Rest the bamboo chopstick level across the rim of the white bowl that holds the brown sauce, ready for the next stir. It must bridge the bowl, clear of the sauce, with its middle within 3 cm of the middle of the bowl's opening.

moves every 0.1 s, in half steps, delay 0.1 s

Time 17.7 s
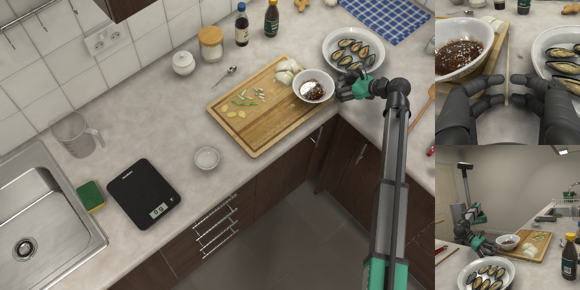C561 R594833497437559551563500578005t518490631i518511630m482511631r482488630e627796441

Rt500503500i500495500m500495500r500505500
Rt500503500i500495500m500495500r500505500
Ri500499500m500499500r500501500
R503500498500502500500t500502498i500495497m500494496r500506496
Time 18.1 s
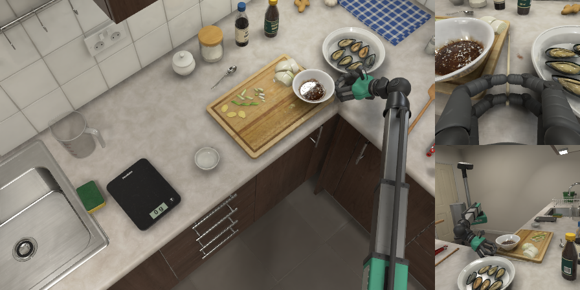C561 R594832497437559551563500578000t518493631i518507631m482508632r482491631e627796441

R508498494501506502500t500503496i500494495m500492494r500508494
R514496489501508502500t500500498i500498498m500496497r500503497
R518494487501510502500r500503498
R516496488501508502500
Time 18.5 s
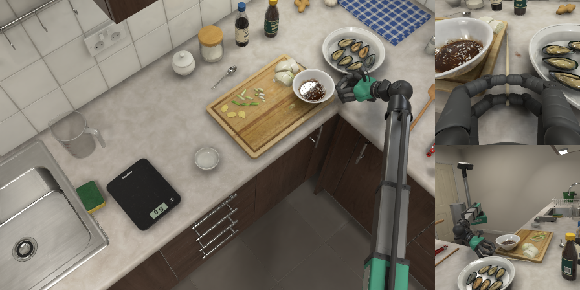C561 R597832495439558554567500575000t518493629i518506629m482508631r482491631e627796439

R513496490501506502500t500501500
hold
hold
hold
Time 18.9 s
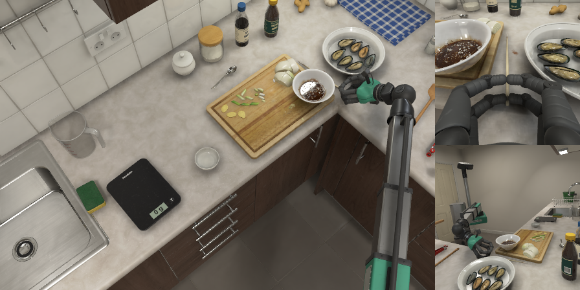C561 R599831493441557557569500572000t518492630i518506629m482508631r482491631e629796435

hold
R499498498
R499490498e499490498
R500476500e500474500
R500460500e502464499
R500448500e502458496
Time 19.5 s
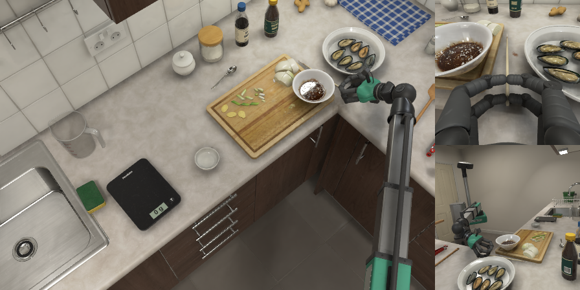C561 R599829493441557557569500572000t518492630i518506629m482508631r482491631e629794434

R500444500e502456496
R500448500e502458499
R500452500e502458499
R500456500e500458500
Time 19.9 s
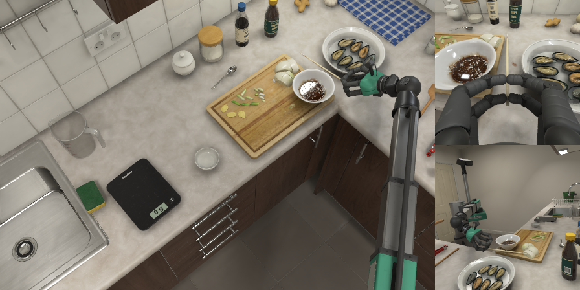C561 R599818493440556558569500572000t518492630i518506629m482508631r482491631e629784434

R500466500e497460502
R500482500
hold
hold
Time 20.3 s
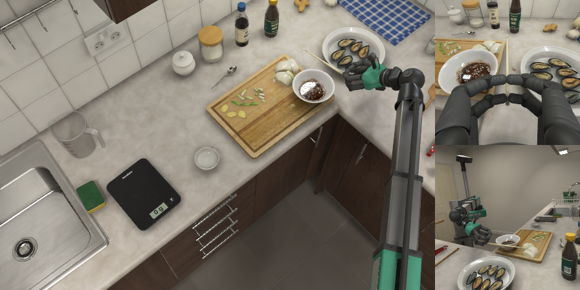C561 R599811493441557557569500572000t518492630i518506629m482508631r482491631e629776434

hold
hold
R498490497504500505500
R496480491508500507500
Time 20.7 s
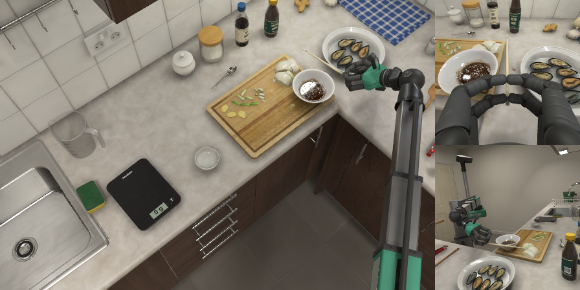C561 R599811493440556557569500572000t518492630i518506629m482508631r482491631e629776434

R490480477508500507500
R482486466505500506500
R475494456
R470500450500500500500
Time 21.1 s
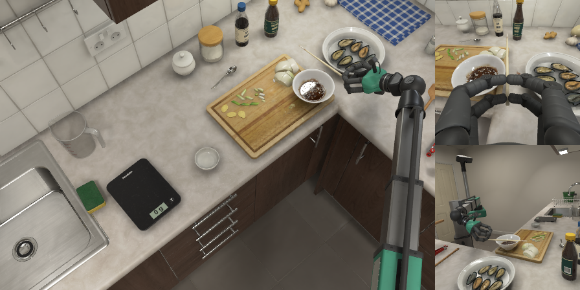C561 R596807489438551560570500572000t518492630i518506629m482508631r482491631e628776428

R469502448499500498500
R470504450498500497500
R474508455496500495500
R478514461495500494500
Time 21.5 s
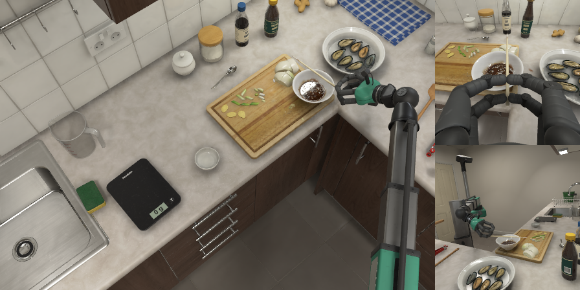C561 R588808477439552559570500572000t518492630i518506629m482508631r482491631e621776417

R484518475492500493500
R490518487492500493500
R496516495495500494500
R500512500496500495500
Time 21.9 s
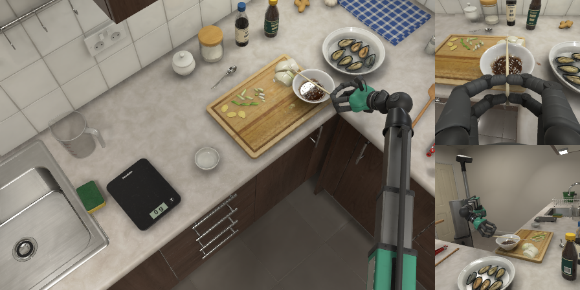C561 R585812472442558557570500572000t518492630i518506629m482508631r482491631e616776413

hold
R500504500
hold
R500500500
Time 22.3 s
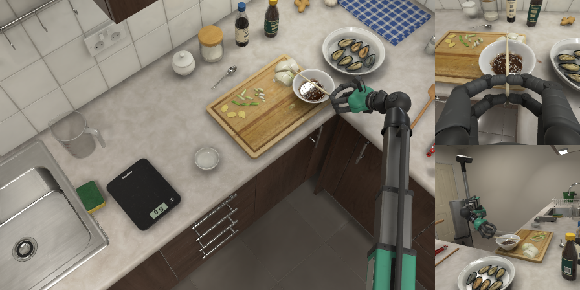C561 R585813472443560556570500572000t518492630i518506629m482508631r482491631e615776413

hold
hold
Rt500499500i500500499m500498498r500503498
Rt500493501i500507501m500505500r500495500
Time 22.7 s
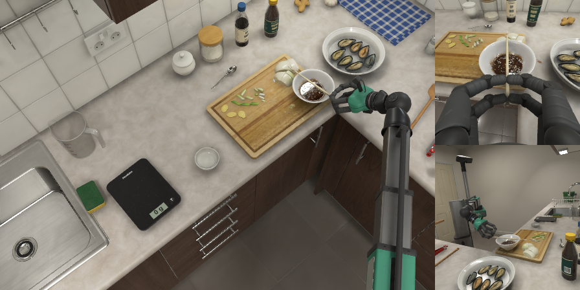C561 R585813472443560556570500572000t518492630i518506629m482508631r482491631e615776413

Rt500485502i500517501m500515500r500486500
Rt500482501i500521501m500519500r500481500
Rt500487501
Rt500493500r500492500
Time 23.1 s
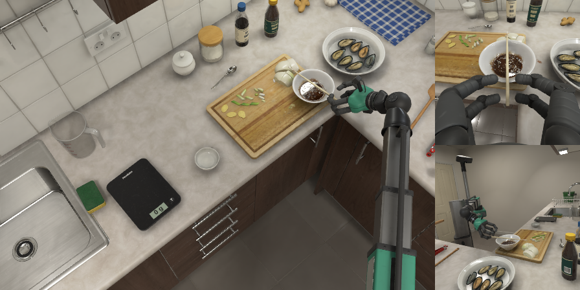C561 R585813472443560556570500572031t518476632i518523630m482523631r482477630e615776413

hold
hold
Rt500500499
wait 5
R503498498
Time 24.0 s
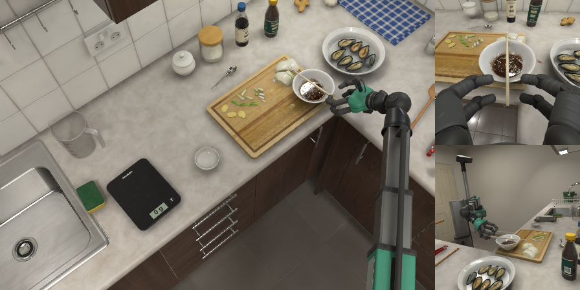C561 R585813472443560556570500572041t518472631i518528630m482528630r482472630e615776413

R508496491
R518492484502500503500
R528488474505500506500
R535484466506500508500
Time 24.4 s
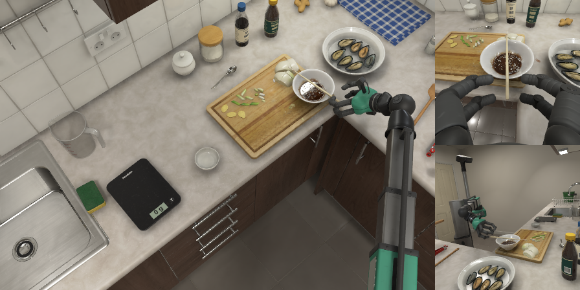C561 R588812469442558557570500572041t518472631i518528630m482528630r482472630e617776411

R541480462506500508500
R543480460507500510500
R541480462509500508500
R533484468508500507500
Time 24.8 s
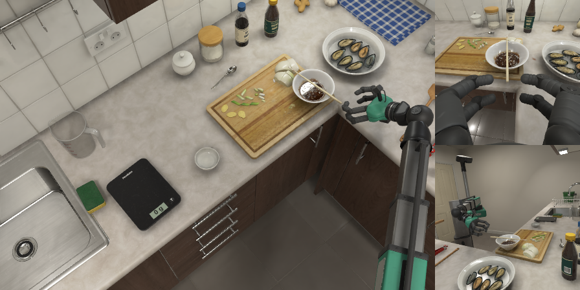C561 R597807460438551560570501572041t518472631i518528630m482528630r482472630e626776401

R526488478504500505500
R515492486
R506496495501500502500
hold
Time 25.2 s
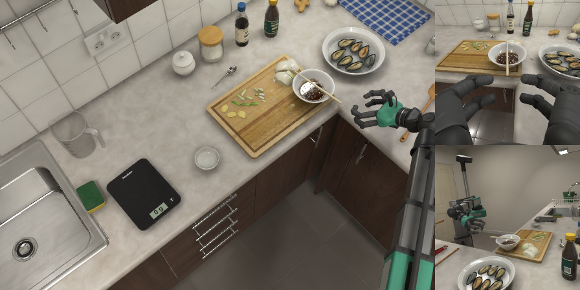C561 R602805456437547561570500572041t518472631i518528630m482528630r482472630e632776395

hold
R500500500
hold
hold
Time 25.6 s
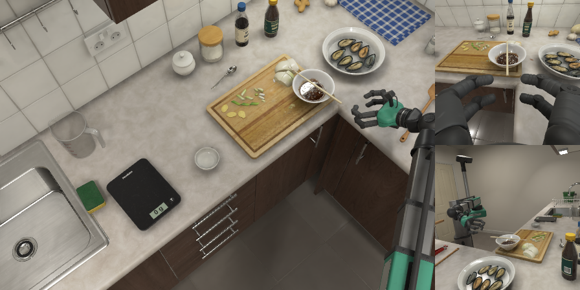C561 R602805456436547562570500572041t518472631i518528630m482528630r482472630e632776395

hold
hold
hold
hold
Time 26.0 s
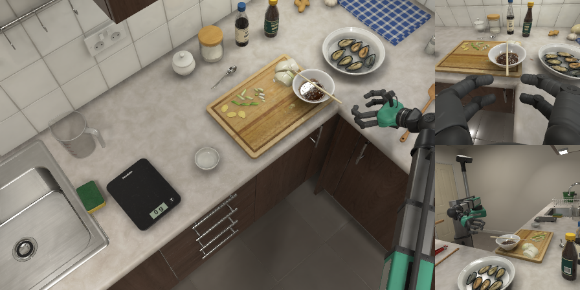C561 R602805456436547562570500572041t518472631i518528630m482528630r482472630e632776395

hold
hold
hold
hold
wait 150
done
